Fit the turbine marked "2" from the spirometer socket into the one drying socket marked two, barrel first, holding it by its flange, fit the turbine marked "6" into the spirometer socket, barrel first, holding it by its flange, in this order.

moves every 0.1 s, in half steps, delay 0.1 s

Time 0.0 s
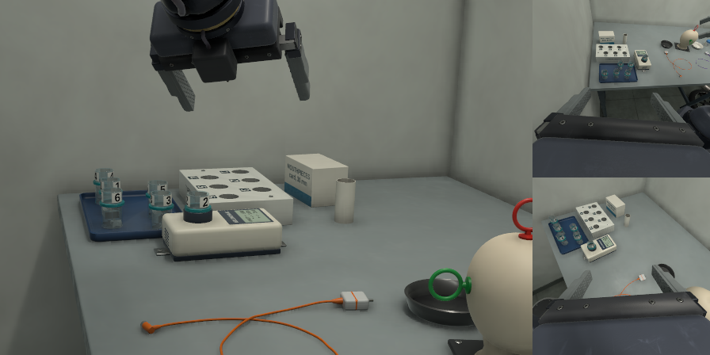C513 R494525444525566571597485480110e406460395 L378516521582557510513497401110e279463459

hold
R500500503
R505500514503502500500
R510500533507502498500
R516502555511504496500e521498508 L498498499
R522506574512508497500e529496515
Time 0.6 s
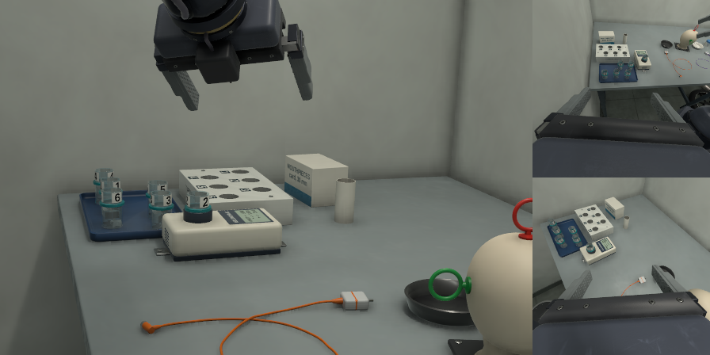C513 R495526449526564573596485479110e408460396 L378516521582557510513497401110e279463459

R524512588516512499500e538498519
R521520598519516502500e544500521
R514532604518520506500e550502523
R507546603515524514500e555504527
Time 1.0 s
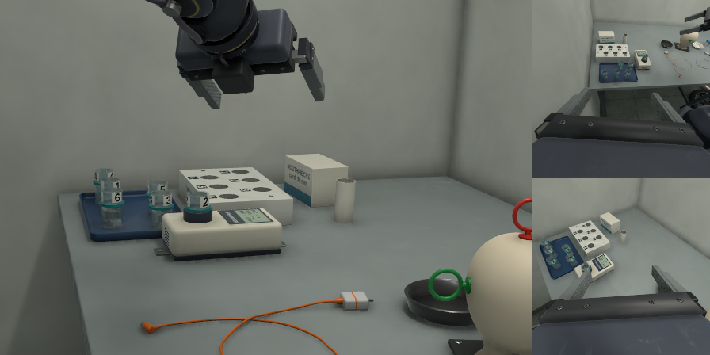C513 R500529469533555577594488468110e418460400 L378516521582557510513497401110e279463459

R494562594508528519500e558506529
R484572578502532521500
R475572566496532522500
R472560554490532520500
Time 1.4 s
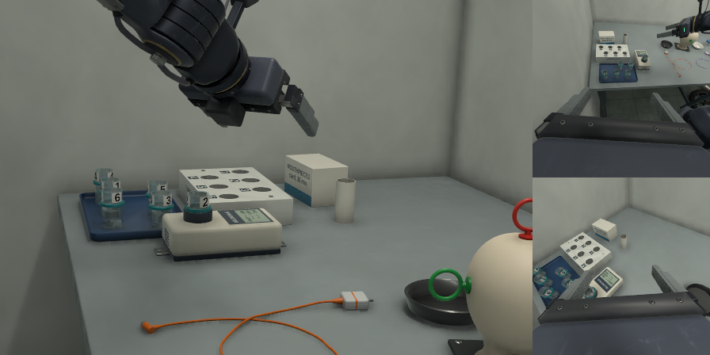C513 R499543487541557571586502449110e430461406 L378516521582557510513497401110e279463459

R471542541488530516500
R467528530488528513500
R463524522486526512500
R458522516483522512500
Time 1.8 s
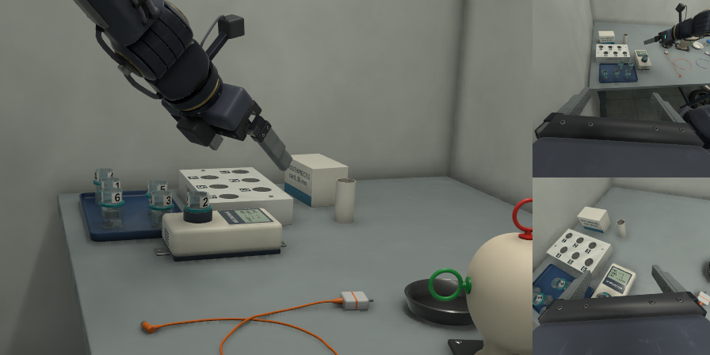C513 R493552496547568556572506431110e436463410 L378516521582557510513497401110e279463459

R456520509483520512500e522508514
R456516502484516511500
R460514497487514508500
R467510497488510506500
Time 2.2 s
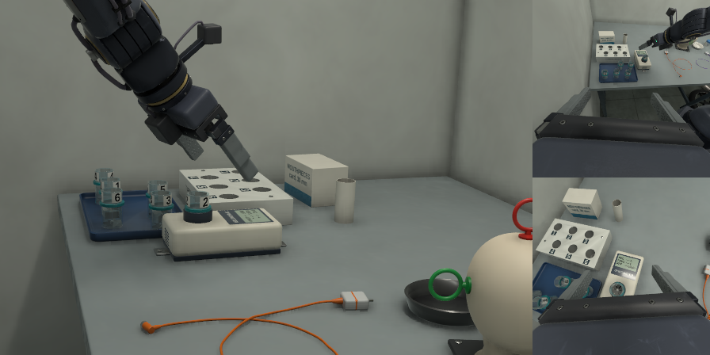C513 R484556498548578540561503421110e439464413 L378516521582557510513497401110e279463459

R475508496491506506500
R482504497495504504500
hold
hold
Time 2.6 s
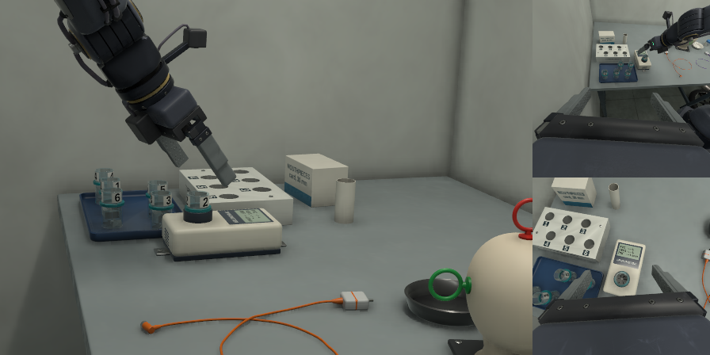C513 R479557497548581534558500418110e440464415 L378516521582557510513497401110e279463459

hold
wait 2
R500496497
hold
hold
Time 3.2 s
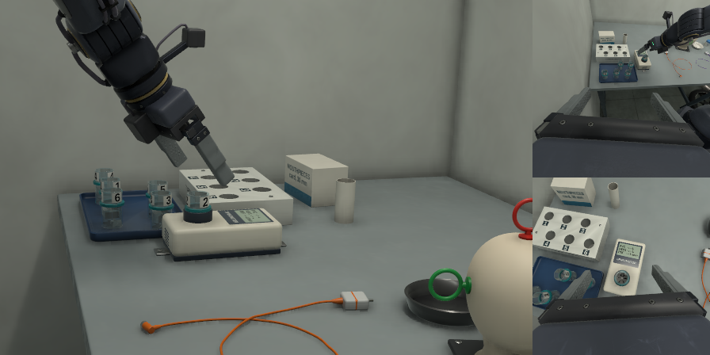C513 R479557497548581534558500418110e440464414 L378516521582557510513497401110e279463459

hold
R498514499500500500479
R497528500500500500460
R497538500500500500460
R498538499500500500460
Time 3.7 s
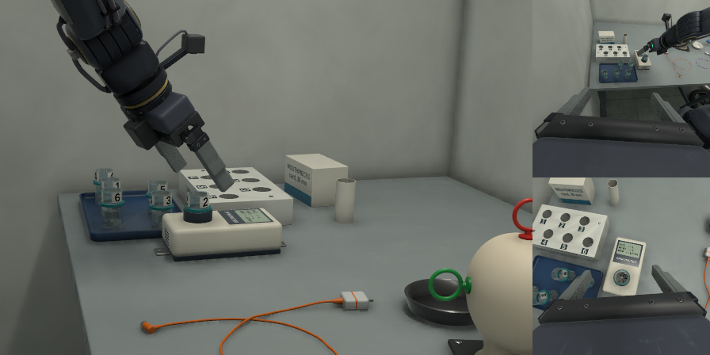C513 R479561497548581534558500418105e443465417 L378516521582557510513497401110e279463459

R498534499500500500460
R497528500500500500463
R497516500
hold
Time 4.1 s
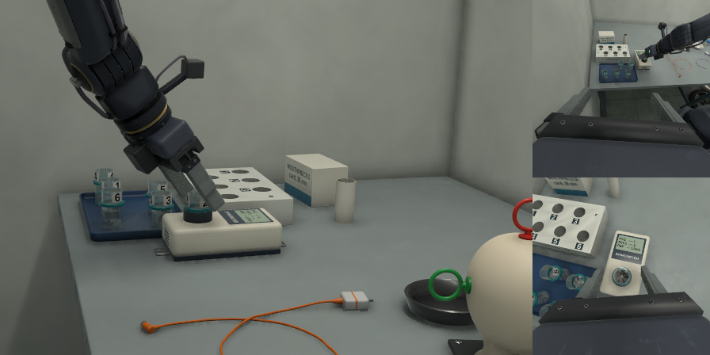C513 R479568498548581534558500418062e446467421 L378516521582557510513497401110e279463459

R500498497
R500498497500500500479
hold
hold
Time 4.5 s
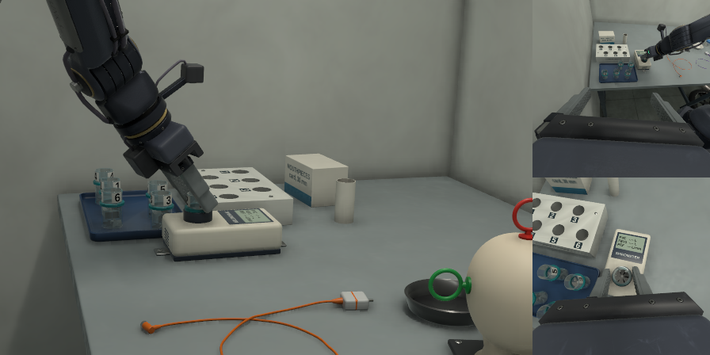C513 R479568498548581534558500418035e446467421 L378516521582557510513497401110e279463459

hold
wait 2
R498490499
R498480499
R498472499
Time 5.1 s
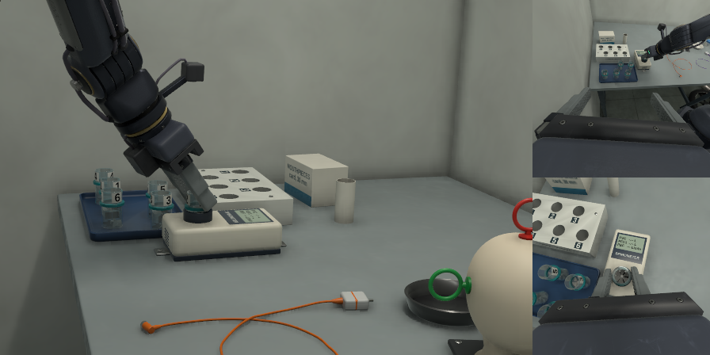C513 R479567498548581533558500418035e445467420 L378516521582557510513497401110e279463459

R498470499
R498470499
R498468499
R498468499
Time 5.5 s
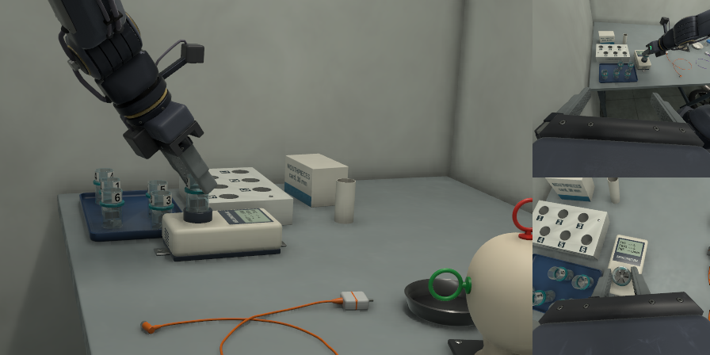C513 R479561498548581534558500418035e442465417 L378516521582557510513497401110e279463459

R500468500
R504472508
R506476522500498500500
R512486547500496500500
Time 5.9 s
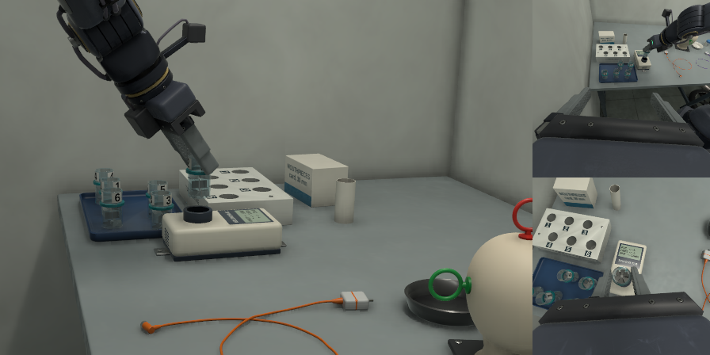C513 R479555500547581534558500419035e441464415 L378516521582557510513497401110e279463459

R520494570501494498500
R525498589501492498500e557532561
R527498601501490498500
R528498599500492500500
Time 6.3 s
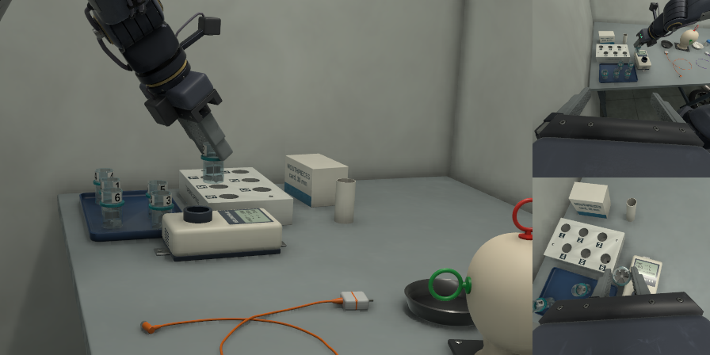C513 R485554518546581536562500422035e451470427 L378516521582557510513497401110e279463459

R527496601501492498500
R527496601501492498500
R527498601501490498500
R525500599503490500500
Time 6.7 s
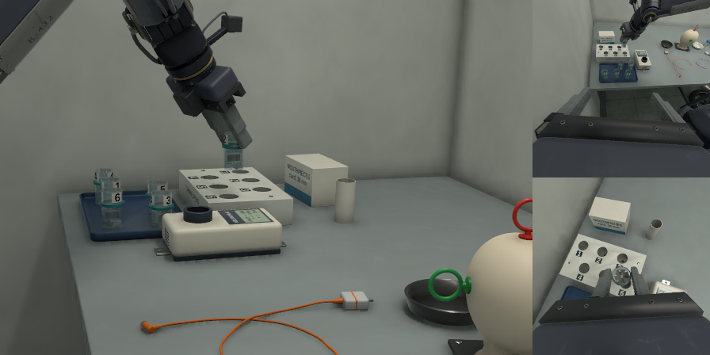C513 R490554540543581539567499426035e459480443 L378516521582557510513497401110e279463459

R526502595503492500500
R520514576501494498500
R515530554501496498500
R508536529
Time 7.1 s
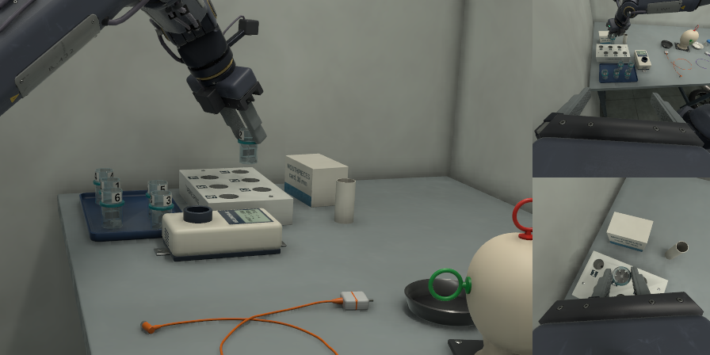C513 R495558556541581541570500429035e462491456 L378516521582557510513497401110e279463459

R504534511501498498500
R500520500
hold
R498498499
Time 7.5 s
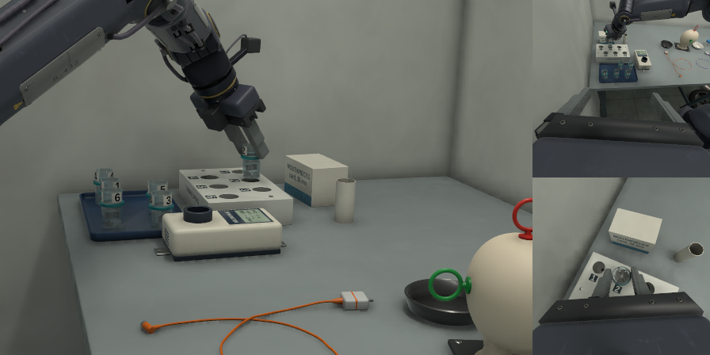C513 R496563558542581542571500430035e463493458 L378516521582557510513497401110e279463459

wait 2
R498500499
R498504499
R500506497
R500504497
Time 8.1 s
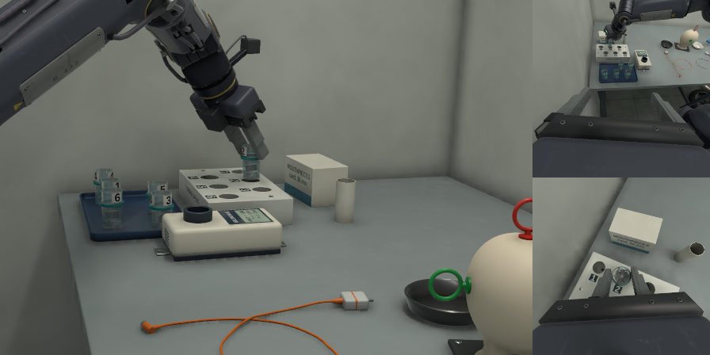C513 R495564558542581542571500430035e463494459 L378516521582557510513497401110e279463459

R500502497
R498502499
R498502499
R498502499
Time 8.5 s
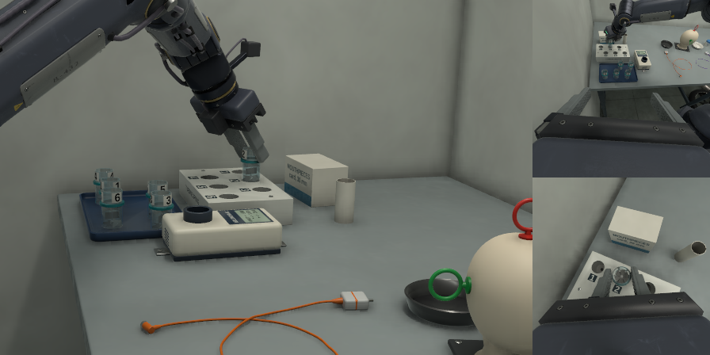C513 R496565558542581542571500430035e463494459 L378516521582557510513497401110e279463459

R498504499
R498508499
R498510499
R500510497
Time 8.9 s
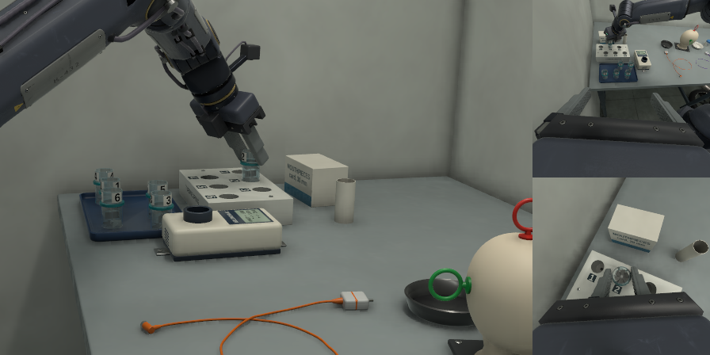C513 R495566558542581542571500430035e463495459 L378516521582557510513497401110e279463459

R500510497
R500510497
R498510499
R498508499
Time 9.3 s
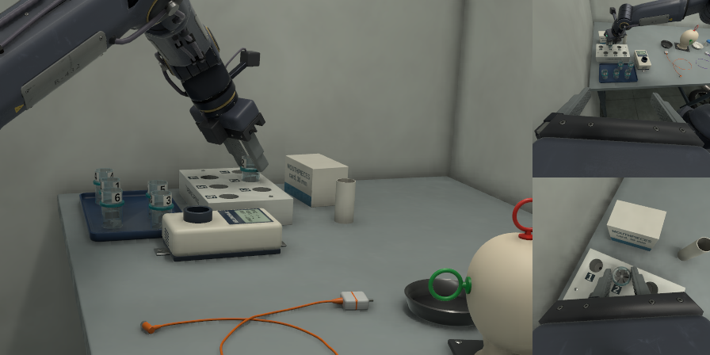C513 R495569558542581542571500430035e463495460 L378516521582557510513497401110e279463459

R498508499
R498510499
R498510499
R498508499
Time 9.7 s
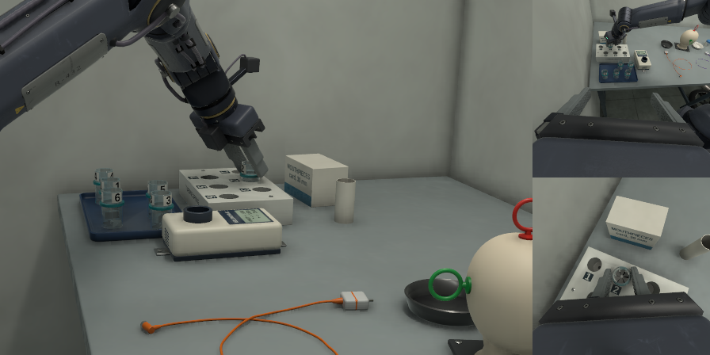C513 R495571558542581542571500430035e464496460 L378516521582557510513497401110e279463459

R498506499
R498504499
R500502497
hold
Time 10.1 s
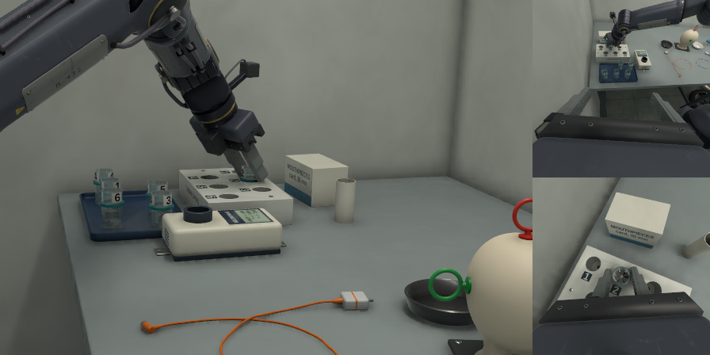C513 R495572558542581542571500430035e464496461 L378516521582557510513497401110e279463459

hold
R500500497500500500515
hold
R498498499
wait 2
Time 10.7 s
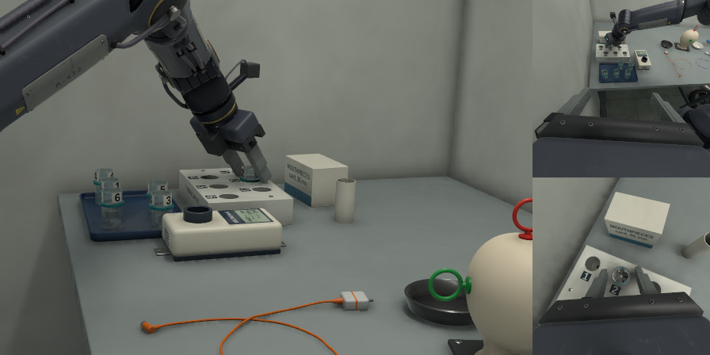C513 R495573558541581542571500430050e464496460 L378516521582557510513497401110e279463459

hold
R500498497
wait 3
R496476495
R490452490
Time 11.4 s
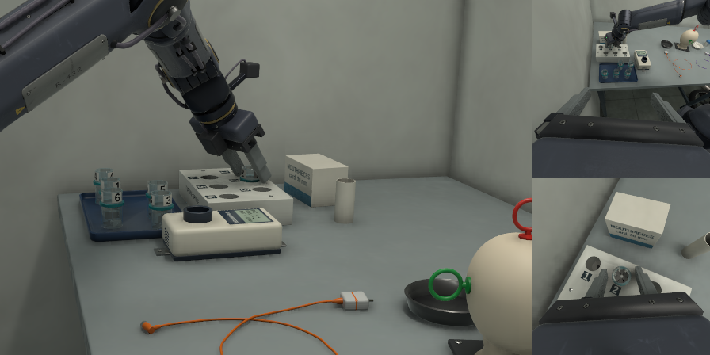C513 R495571557542581542571500430050e464496460 L378516521582557510513497401110e279463459

R479440482
R468442473
R450464460499496502500
R430484447498490503500
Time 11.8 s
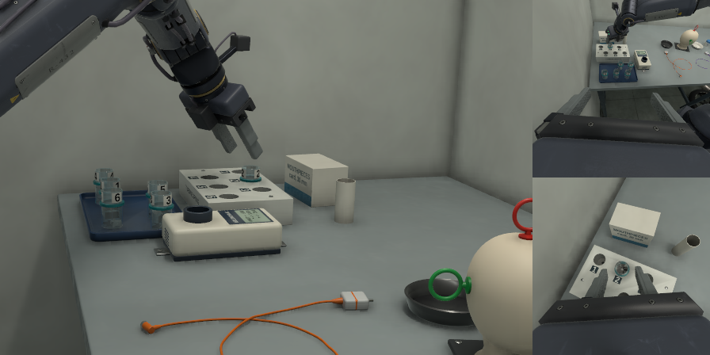C513 R489560552541581542572500430050e461487453 L378516521582557509513497401110e279463459

R418496436498488503500
R412498431499490502500
R406500429497490500500
R406502429496488502500
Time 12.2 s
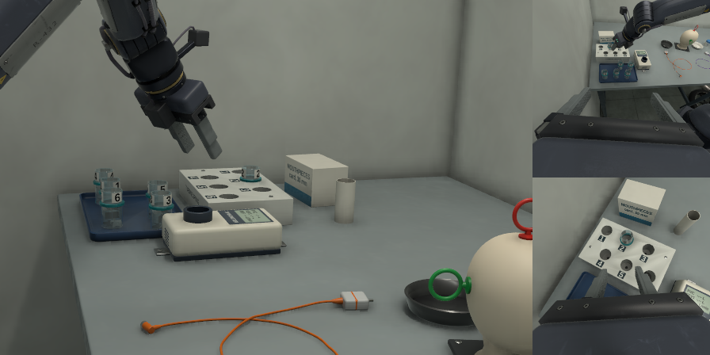C513 R471560538537582544577500436050e455477442 L378516521582557509513497401110e279463459

R406502429498488503500
R412500431498490503500
R419502438498490503500
R431506448496490502500
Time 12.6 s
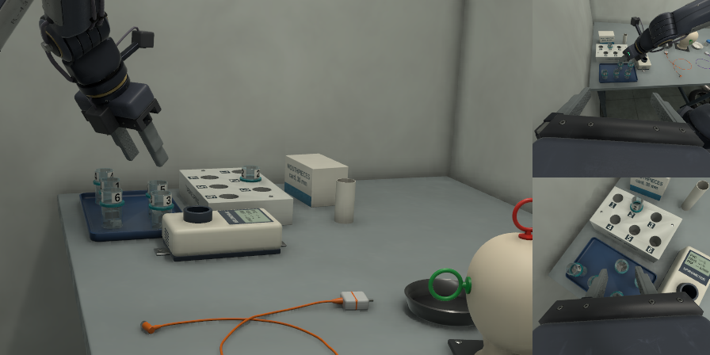C513 R452560524532583546582500443050e449470433 L378516521582557509513497401110e279463459

R454516465
R476524482
R490520493e510508507
hold
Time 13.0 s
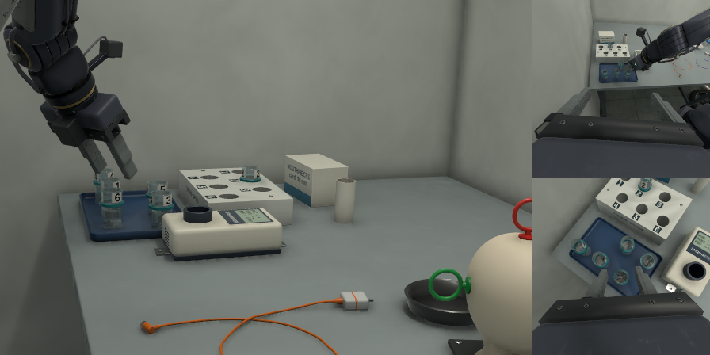C513 R446564519530584545583500445050e448469432 L378516521582557510513497401110e279463459

hold
hold
R498510499
R498524499500500500497
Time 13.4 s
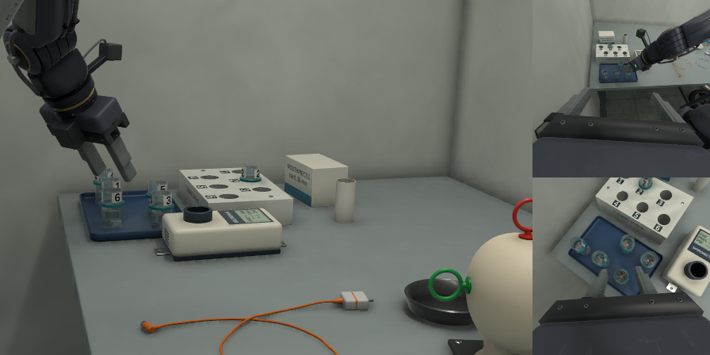C513 R446565519530584545583500445050e449470433 L378516521582557510513497401110e279464459

R497532500
R497532500
R498530499
R498522499
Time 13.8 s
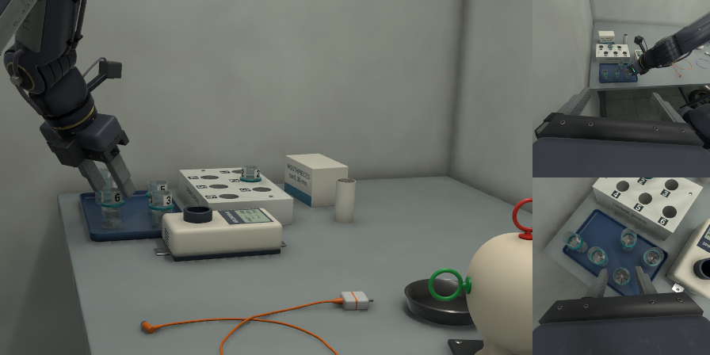C513 R445572520530584545583500445047e451473438 L378516521582557510513497401110e279464459

R498512499
hold
hold
R498498499502500501478
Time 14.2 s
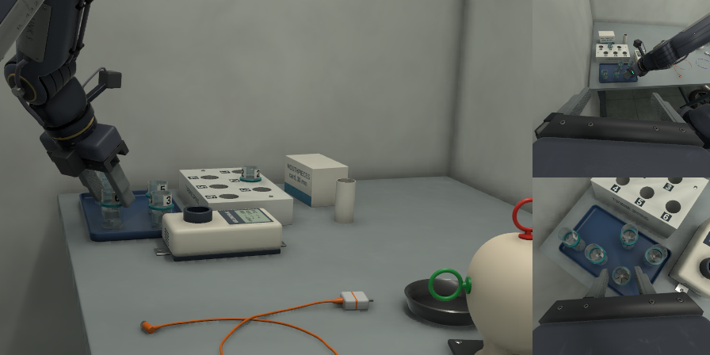C513 R445574520530584545583500445047e451473439 L378516521582557510513497401110e279464459

hold
hold
hold
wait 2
R501486498
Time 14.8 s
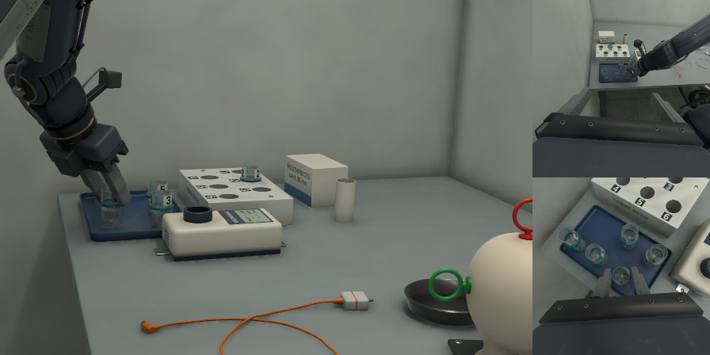C513 R445574520530584546583501445035e451473439 L378516521582557510513497401110e279464459

R501474498
R498460499
R498454499
R498448499
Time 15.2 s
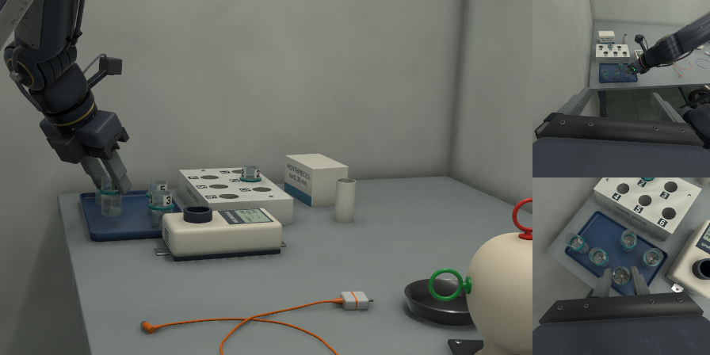C513 R445567520530584546583500445035e449470434 L378516521582557509513497401110e279464459

R502448497
R508448493
R518452486
R535468477501510498500
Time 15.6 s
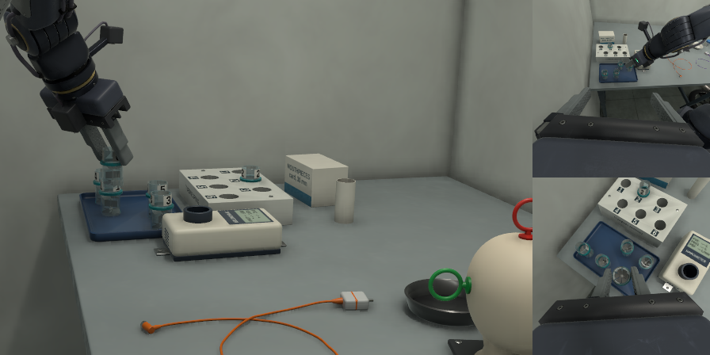C513 R447556518530584546583500445035e445467426 L378516521582557509513497401110e279464459

R551484466500520500500
R569496452498526499500
R587498441498530499500
R591498436500530500500
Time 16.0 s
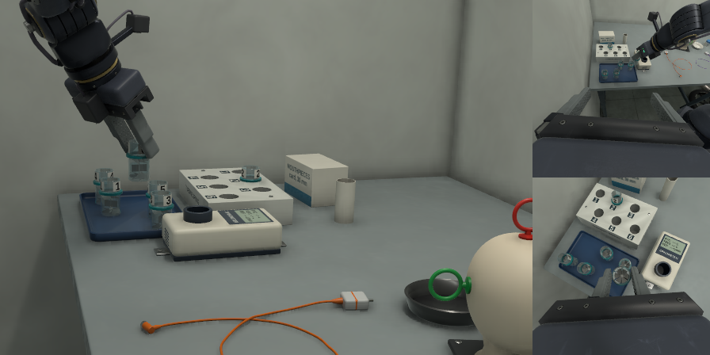C513 R461554509538584540573500431035e442465419 L378516521582557509513497401110e279464459

R590498438500530500500
R569502452501524498500
R549508465501518498500
R530518477500510500500
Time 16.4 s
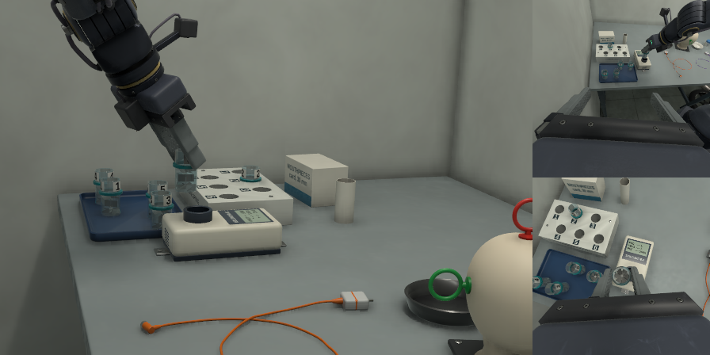C513 R477555499544584533559500419035e440464415 L378516521582557510513497401110e279464459

R516526489
R505518496
R501506496
hold
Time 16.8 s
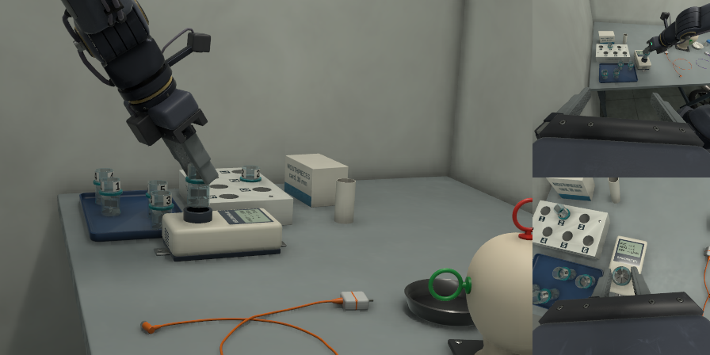C513 R479559498544584532558500419035e441465416 L378516521582557510513497401110e279464459

hold
R497500500
R497502500
R498506499
hold
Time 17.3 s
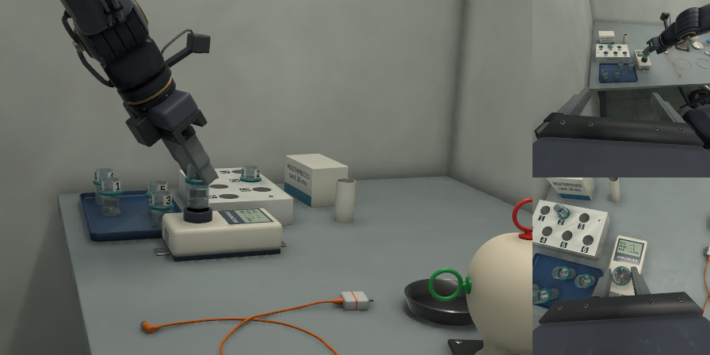C513 R479560498544584532558500419035e442465416 L378516521582557510513497401110e279464459

R498502499
R498502499
R498504499
hold
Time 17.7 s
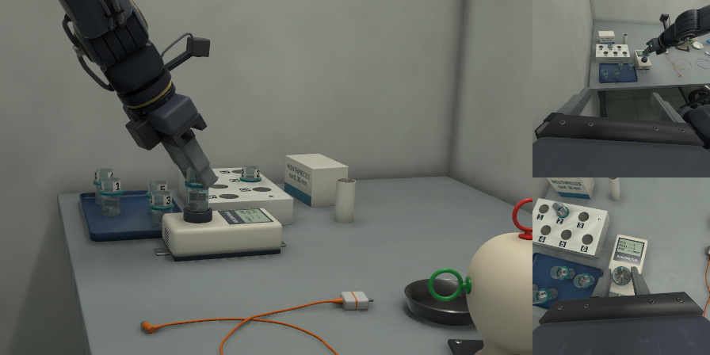C513 R479561498544584532558500419035e442465417 L378516521582557510513497401110e279464459

R498504499
R498506499
R498508499
R498508499
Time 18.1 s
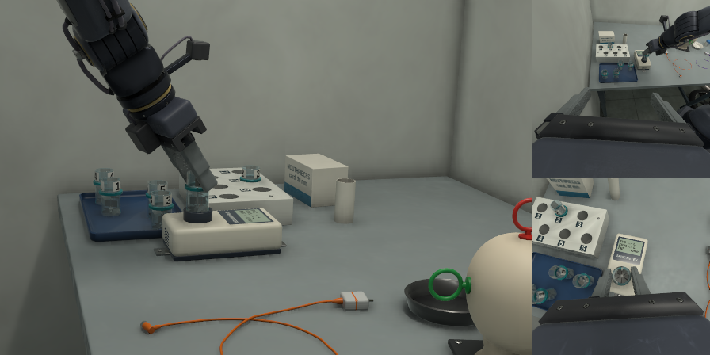C513 R479562498544584532558500419035e443465417 L378516521582557510513497401110e279464459

R498510499
R498510499
R498510499
R498510499
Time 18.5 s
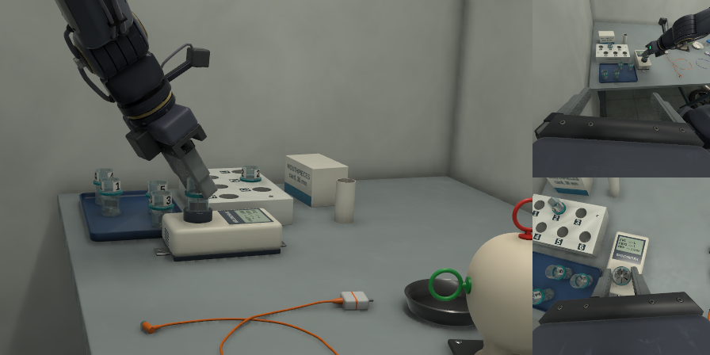C513 R479564498544584532558500419035e444466419 L378516521582557510513497401110e279464459

R498510499
R498512499
R498512499
R498510499
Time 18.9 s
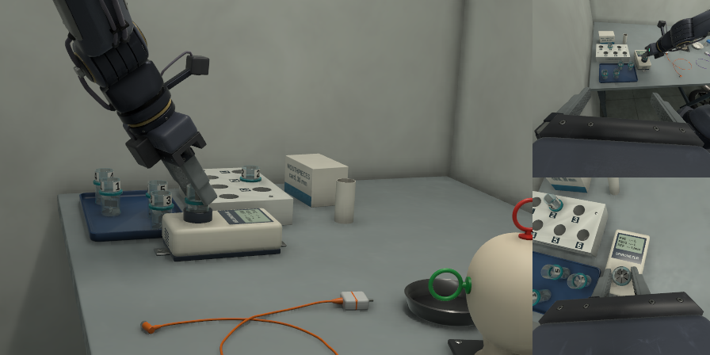C513 R479567498544584532558500419035e445467420 L378516521582557510513497401110e279464459

R498506499
R498506499
R498506499
hold
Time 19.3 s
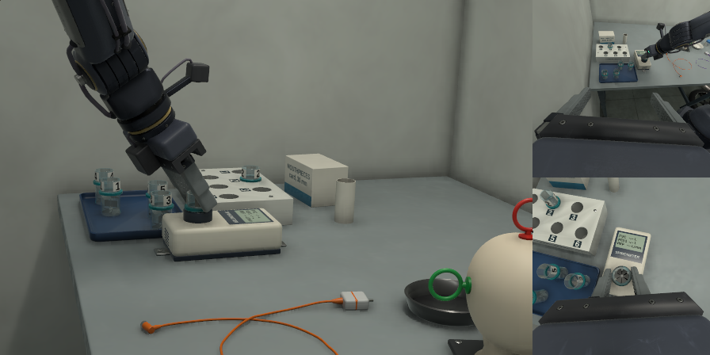C513 R479569498545584532558500419035e446467421 L378516521582557510513497401110e279464459

hold
R498500499500502500510
R498498499500502500515
hold
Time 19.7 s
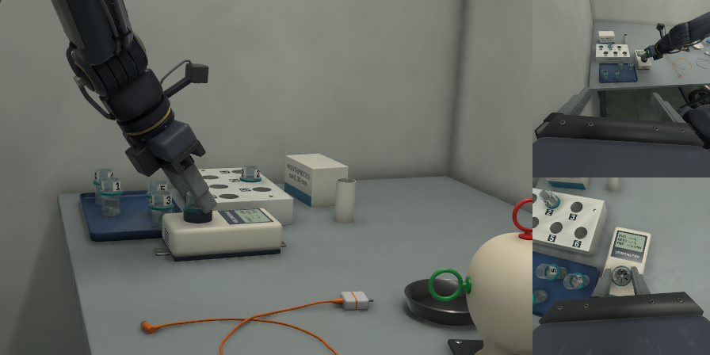C513 R479569498545584531557500418035e446467421 L378516521582557510513497401110e279464459

hold
hold
hold
hold
R500496497500500500504
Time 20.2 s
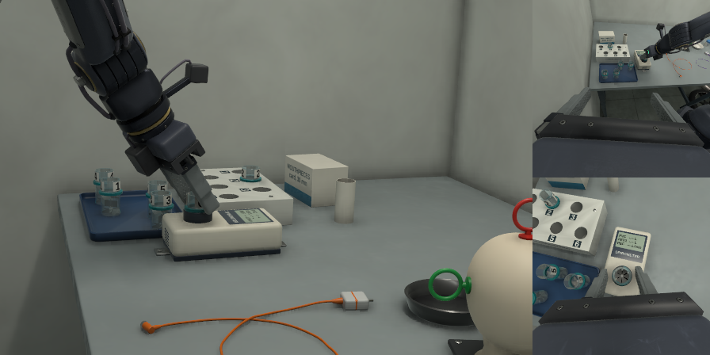C513 R479569498545584531557500418050e446467421 L378516521582557510513497401110e279464459

R495480496
R490458493500500500507
R486432489
R482418487500500500507
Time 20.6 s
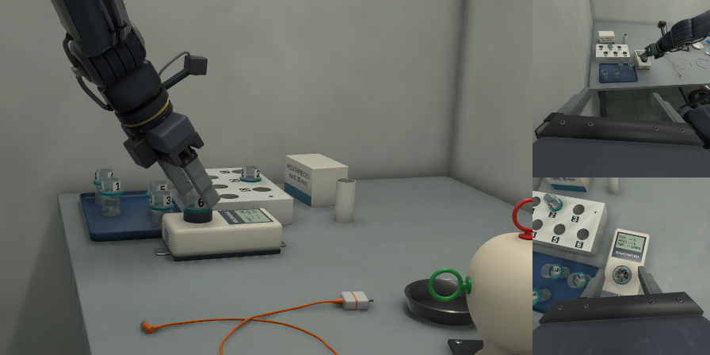C513 R477563497545584531557500418061e441465416 L378516521582557510513497401110e279464459

R480412487
R482416487
R487434490
R490456493
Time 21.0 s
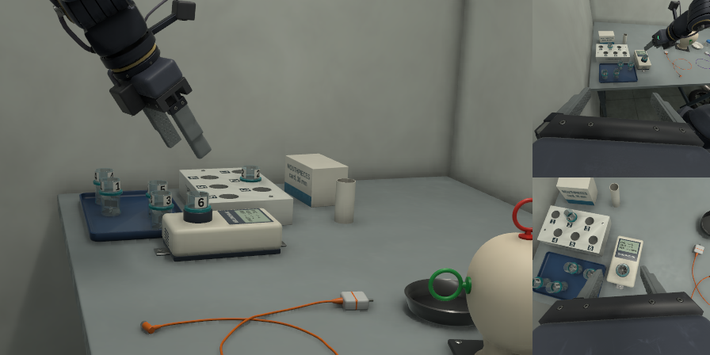C513 R474545494545584532558500418068e431462406 L378516521582557509513497401110e279464459

R495478496
R500490497500500500503
hold
hold
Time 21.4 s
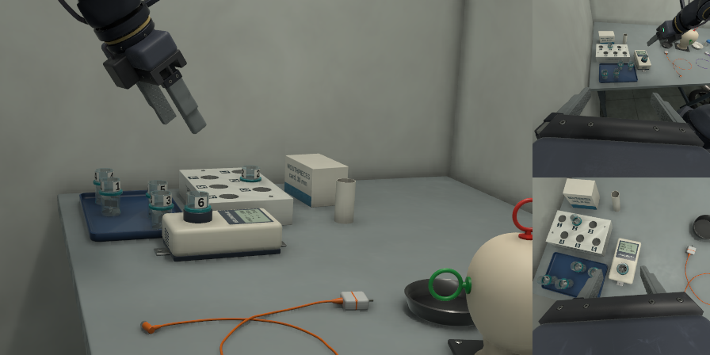C513 R473541494545584531558500418068e430461405 L378516521582557510513497401110e279464459

R498500499
hold
hold
hold
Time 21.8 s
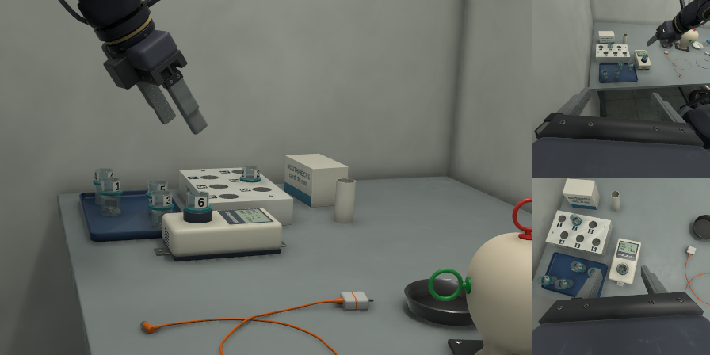C513 R473541494545584531558500418071e430461405 L378516521582557510513497401110e279464459

hold
hold
hold
hold
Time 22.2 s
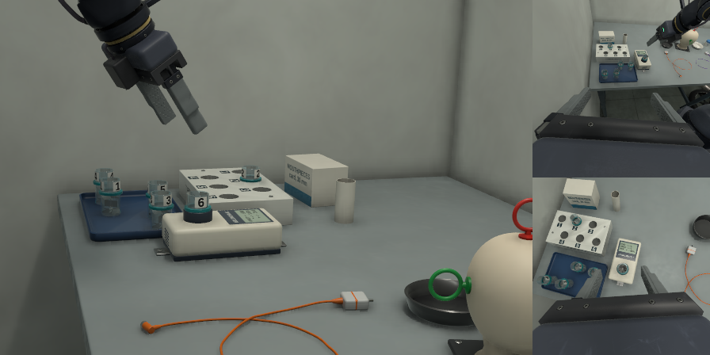C513 R473541494545584531558500418071e430461405 L378516521582557510513497401110e279464459

hold
hold
hold
hold
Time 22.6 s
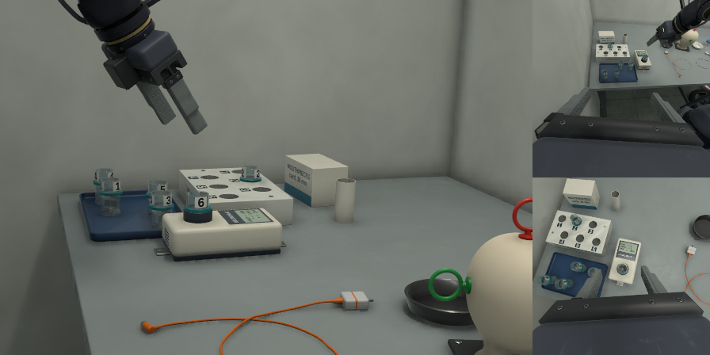C513 R473541494545584531558500418071e430461405 L378516521582557510513497401110e279464459

done
